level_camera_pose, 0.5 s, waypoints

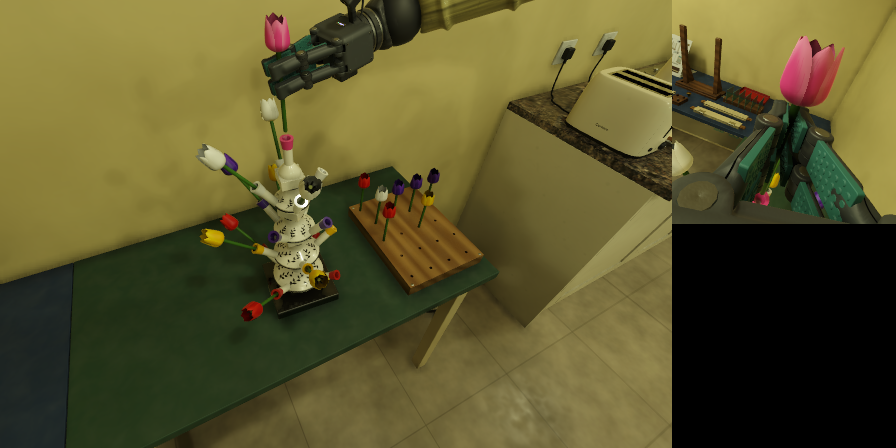R -76 199 484, -78 21 -59, -60 0 80, 5. Base. Camera 706, 2 72 69, 100 -3 0
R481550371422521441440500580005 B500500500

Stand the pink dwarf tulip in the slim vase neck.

R481558371422520441440500580000
